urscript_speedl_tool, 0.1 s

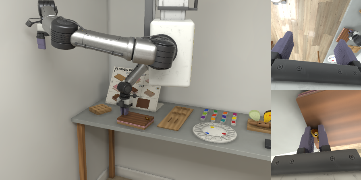R -62 717 1746, 0 100 0, 85 0 -52, 14. L -421 214 1388, -3 100 7, 40 -5 92, 94. Base. Camera 774, 0 30 95, 100 -1 0

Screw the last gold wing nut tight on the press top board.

speedl(in_tool([-0.008, -0.001, 0.001, 0.00, 0.00, 2.26]), a=5) # right
rq_move(216) # right
speedl(in_tool([0.000, 0.000, 0.000, 0.00, 0.00, 0.00]), a=5) # left
rq_move(0) # left
set_base([0.000, 0.000, 0.00])
